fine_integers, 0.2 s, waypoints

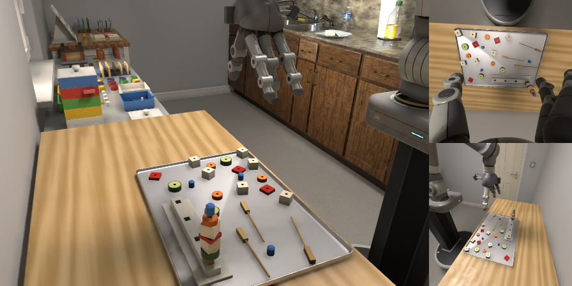R 543 -43 318, 0 0 -100, 0 100 0, 152, tips 0 -92 176, 30 125 157, 0 89 178, -30 125 157. Base. Camera 888 595 519, -34 -83 -44, -93 37 1
54331,-4295,31835,-3,-31414,0,15230,0,-9172,17609,3034,12485,15656,0,8899,17839,-3034,12485,15656,0,0,0

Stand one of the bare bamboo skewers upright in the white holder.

54342,-4290,32090,-6,-31417,-1,13460,0,-7964,17568,3034,12475,15668,0,7682,17795,-3034,12475,15668,0,0,0
